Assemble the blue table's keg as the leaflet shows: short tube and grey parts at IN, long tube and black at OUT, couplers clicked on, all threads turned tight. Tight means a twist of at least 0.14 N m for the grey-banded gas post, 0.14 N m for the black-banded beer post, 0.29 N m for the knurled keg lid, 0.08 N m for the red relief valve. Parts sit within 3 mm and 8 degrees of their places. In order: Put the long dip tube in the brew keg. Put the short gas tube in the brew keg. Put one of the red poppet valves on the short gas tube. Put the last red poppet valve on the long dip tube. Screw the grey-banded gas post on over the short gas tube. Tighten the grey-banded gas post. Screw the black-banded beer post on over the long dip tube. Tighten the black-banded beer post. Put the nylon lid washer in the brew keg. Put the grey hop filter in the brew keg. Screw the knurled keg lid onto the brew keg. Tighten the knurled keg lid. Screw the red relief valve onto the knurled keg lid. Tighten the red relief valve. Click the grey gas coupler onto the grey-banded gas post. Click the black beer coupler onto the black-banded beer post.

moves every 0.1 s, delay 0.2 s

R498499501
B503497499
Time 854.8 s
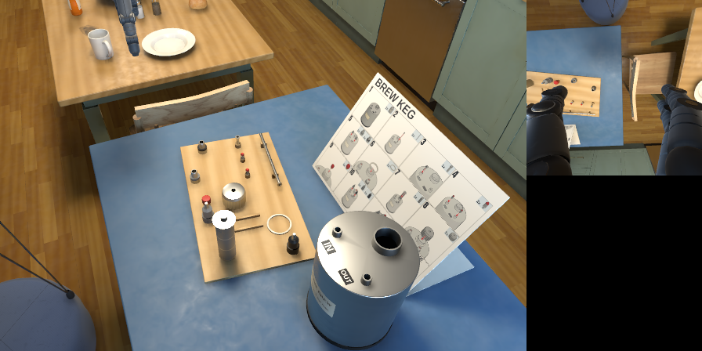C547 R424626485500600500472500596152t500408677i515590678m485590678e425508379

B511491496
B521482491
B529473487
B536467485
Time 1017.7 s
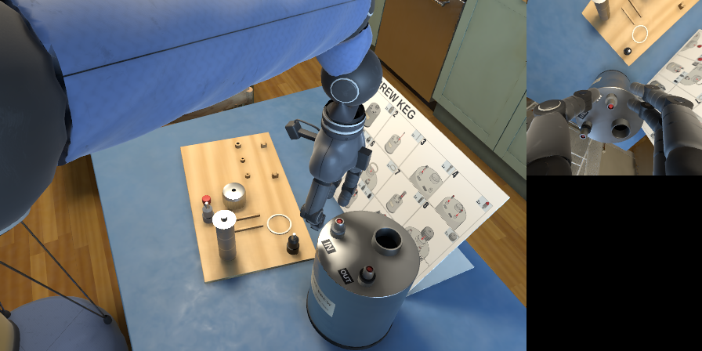C547 R529647368500600499554501584048t500464676i515535678m485534678e463527285

R481535539500493500500
R482537537501493500500
R483539535501492500500
R484541533500492499500e512527529
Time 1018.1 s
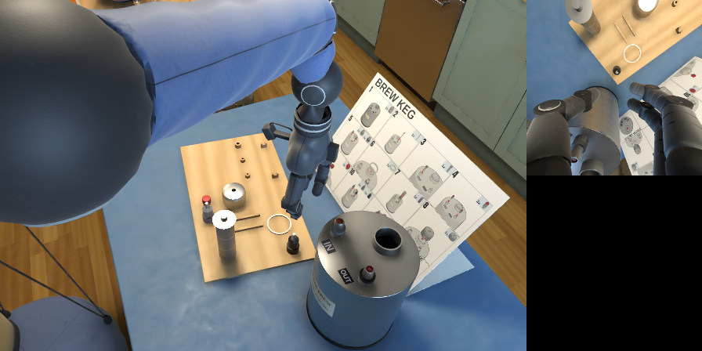C547 R521662386499600499544501590048t500464676i515535678m485534678e469536296

R485544531500492499500e511527529
R486544527501493500500e509527525
R490541519501494500500
R493537512500494500500
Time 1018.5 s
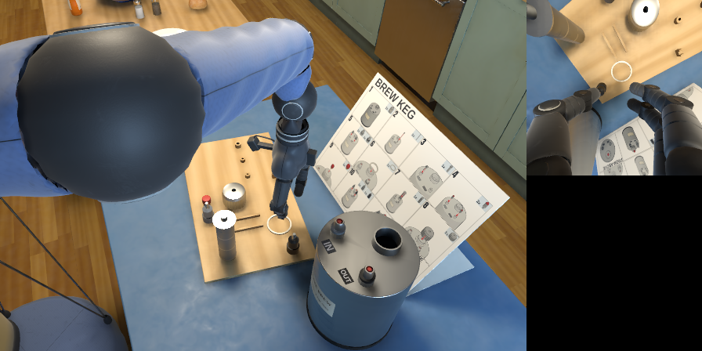C547 R515681399500600499533501594048t500464676i515535678m485534678e474546308

R496525507500496499500
R497515503501498499500
R498505501
hold
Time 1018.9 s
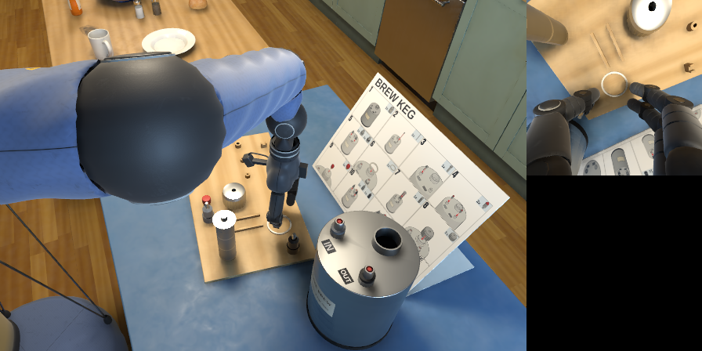C547 R512695404500600499526501596048t500464676i515535678m485534678e477556316

hold
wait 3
R499499500
hold
R499499500
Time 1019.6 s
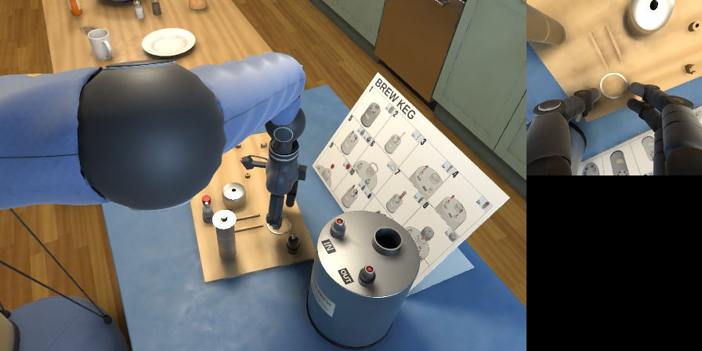C547 R512696404500600500526500597048t500464676i515535678m485534678e477557315

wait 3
R499500501
R499502501
R498503501
R498503501
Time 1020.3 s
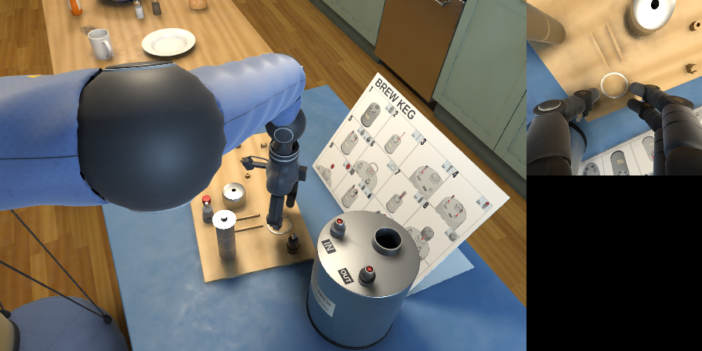C547 R512697404500600500526500597048t500464676i515535678m485534678e477558315

R498503501
R499504501
R499504501
R498503501
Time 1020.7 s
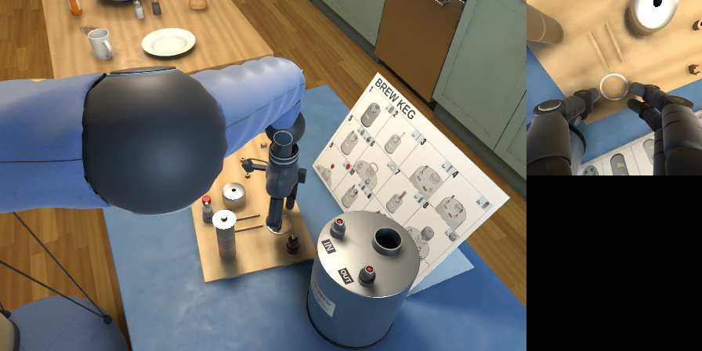C547 R512699404500600500526500597048t500464676i515535678m485534678e477559315

R498503501
R498504500
R499504500e501504506
R499504501
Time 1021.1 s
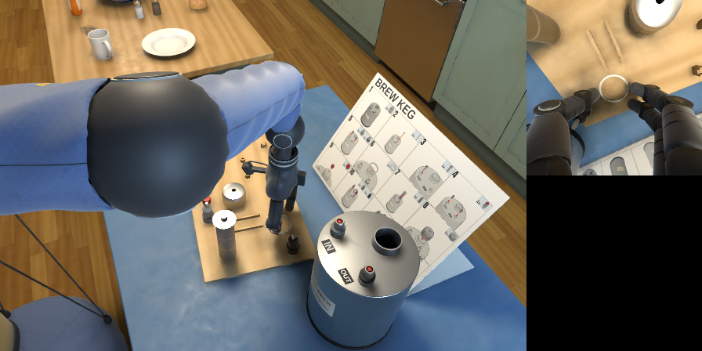C547 R512701404500600500526500597048t500464676i515535678m485534678e477561316

R499503501
R498504500
R499503500
R499502501
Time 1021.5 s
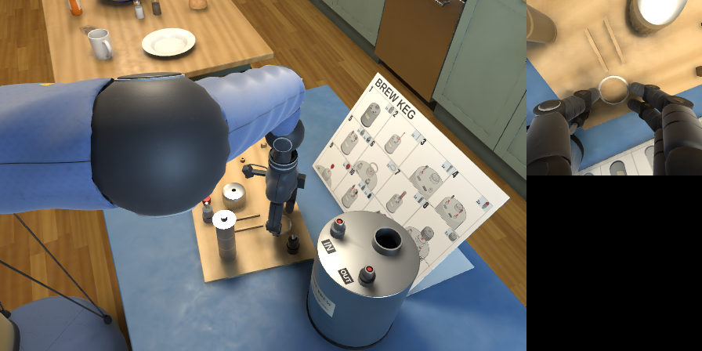C547 R512703404500600500526500597048t500464676i515535678m485534678e478561316

R499500501
R499500501
R499500501
R499500501
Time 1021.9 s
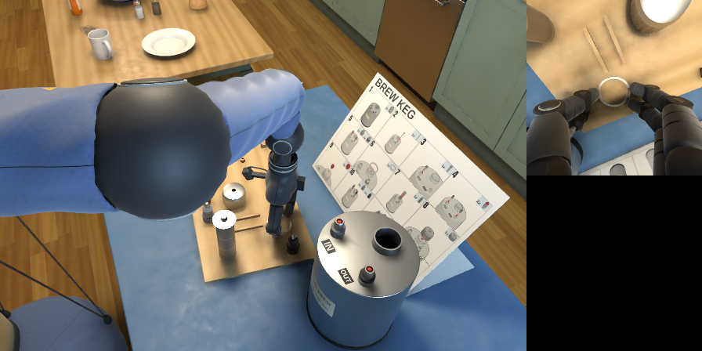C547 R512705404500600500526500597048t500464676i515535678m485534678e478562317

R499499500
hold
hold
hold
